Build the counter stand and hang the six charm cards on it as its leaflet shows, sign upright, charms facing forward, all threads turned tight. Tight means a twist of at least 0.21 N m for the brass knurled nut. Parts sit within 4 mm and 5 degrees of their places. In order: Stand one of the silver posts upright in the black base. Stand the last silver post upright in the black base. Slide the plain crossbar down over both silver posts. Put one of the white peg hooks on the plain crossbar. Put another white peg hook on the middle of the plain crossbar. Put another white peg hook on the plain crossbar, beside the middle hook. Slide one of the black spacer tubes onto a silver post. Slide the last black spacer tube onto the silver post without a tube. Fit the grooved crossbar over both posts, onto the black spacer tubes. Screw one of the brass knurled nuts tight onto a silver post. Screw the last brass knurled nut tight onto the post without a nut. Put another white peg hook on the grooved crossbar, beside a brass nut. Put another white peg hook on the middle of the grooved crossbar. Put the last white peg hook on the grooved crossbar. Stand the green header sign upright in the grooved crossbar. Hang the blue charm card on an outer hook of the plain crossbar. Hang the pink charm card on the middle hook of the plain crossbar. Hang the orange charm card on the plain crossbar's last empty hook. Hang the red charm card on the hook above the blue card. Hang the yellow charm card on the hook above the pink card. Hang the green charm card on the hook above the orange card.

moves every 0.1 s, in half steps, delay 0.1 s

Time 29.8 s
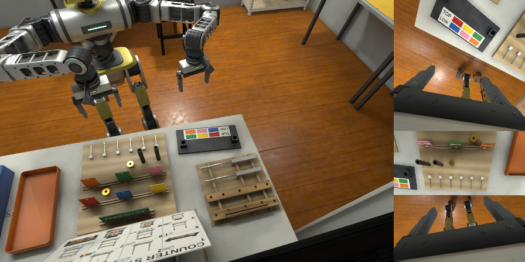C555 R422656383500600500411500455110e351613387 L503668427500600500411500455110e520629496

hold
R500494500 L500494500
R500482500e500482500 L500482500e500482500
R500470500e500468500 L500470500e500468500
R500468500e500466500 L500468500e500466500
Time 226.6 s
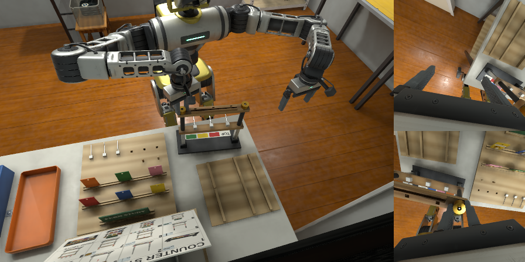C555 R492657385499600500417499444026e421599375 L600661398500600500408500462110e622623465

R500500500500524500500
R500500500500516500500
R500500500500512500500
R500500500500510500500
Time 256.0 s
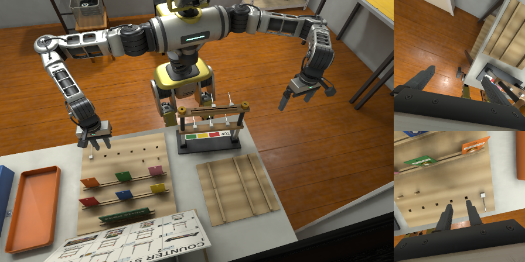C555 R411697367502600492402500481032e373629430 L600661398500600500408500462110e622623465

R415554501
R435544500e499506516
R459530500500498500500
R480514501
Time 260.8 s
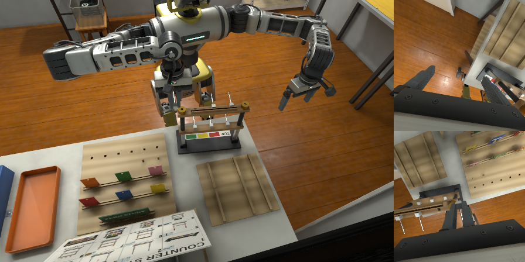C555 R490644381501600491401499486013e415599378 L600661398500600500408500462110e622623465

R580528538501504499500
R555538526
R528536514501502499500
R509522505
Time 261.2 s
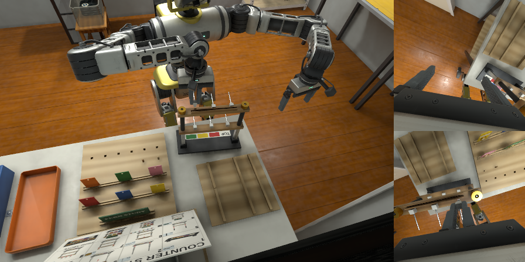C555 R504649388501600491401500488013e434595373 L600661398500600500408500462110e622623465

hold
hold
hold
hold
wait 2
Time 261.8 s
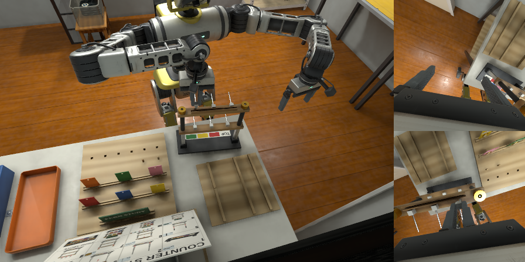C555 R505651388501600492401500488013e435597372 L600661398500600500408500462110e622623465

R500502500
R497508500
R497512500
R497512500
R499510501
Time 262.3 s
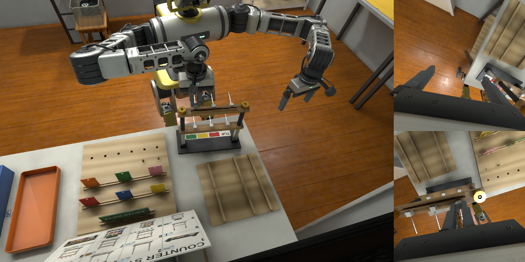C555 R505653388501600492401500488013e435597372 L600661398500600500408500462110e622623465

R500510500
R500512500
R500514500
R500512500
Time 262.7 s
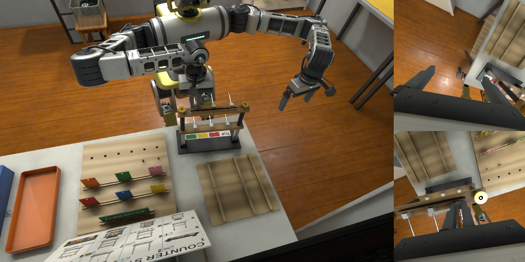C555 R504655388501600492401500488013e435598372 L600661398500600500408500462110e622623465

R500510500
R500510500
hold
R500500500
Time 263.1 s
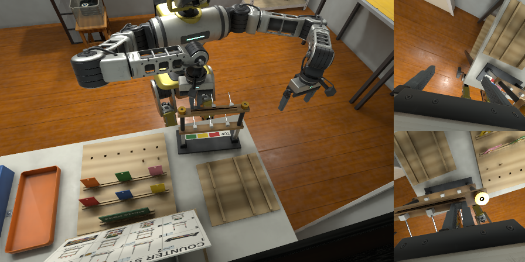C555 R504657388501600492401500488013e435599371 L600661398500600500408500462110e622623465

hold
hold
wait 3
R500500500500500500515
hold
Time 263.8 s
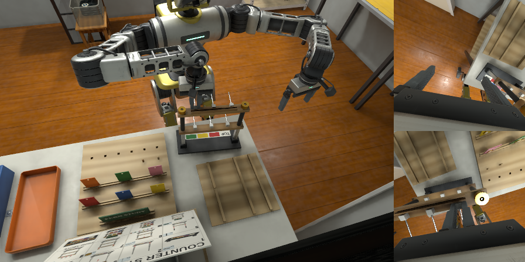C555 R504657388501600492401500488013e435599371 L600661398500600500408500462110e622623465

hold
hold
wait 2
R500486500
R499470499500498500500
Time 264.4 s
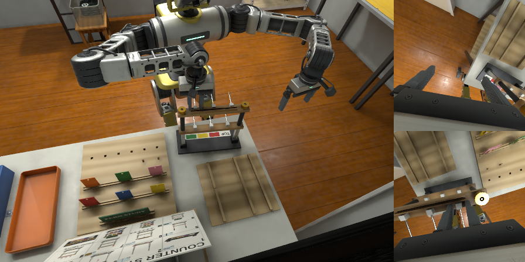C555 R504657388501600492401500488028e435599371 L600661398500600500408500462110e622623465

R494464492499488501500
R486468479500474503496
R465474455501454501500
R447484430503438503500
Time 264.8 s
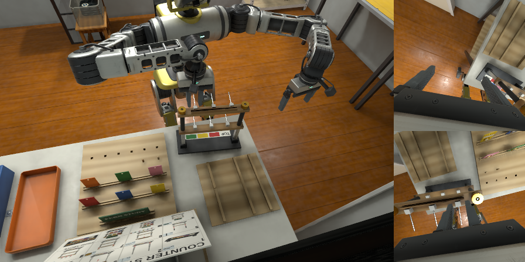C555 R503650386501600492402499479027e433598372 L600661398500600500408500462110e622623465

R437502418503426503500
R437522415502422504500
R438538416502424504500e440538515
R438548419502426504500
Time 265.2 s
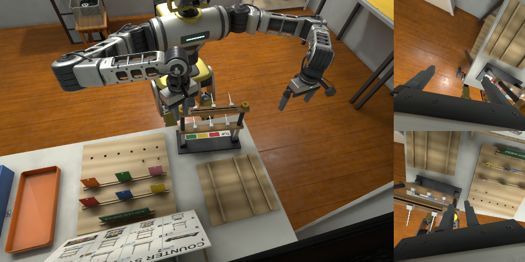C555 R491650370503600495425499434024e418606374 L600661398500600500408500462110e622623465

R441556422500432503500
R443562423500438503500
R444564425500442503500
R444564425500448503500
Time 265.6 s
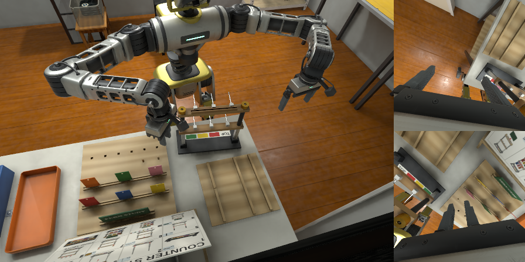C555 R478662353503600498466499406024e409614377 L600661398500600500408500462110e622623465

R444562425500454503500
R444560425500458503500
R444558422499464501500
R443556420499468501500e507514495
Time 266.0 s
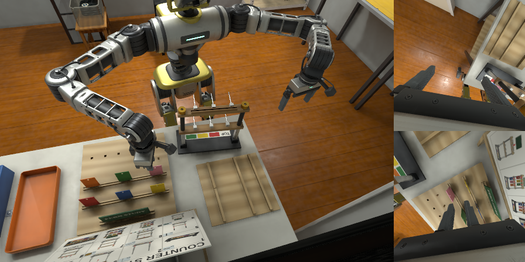C555 R466675336501600500501500400024e406621378 L600661398500600500408500462110e622623465

R444552419499474501500e518508489
R445548417500482500500e523512483
R445546417500490500500
R447542422
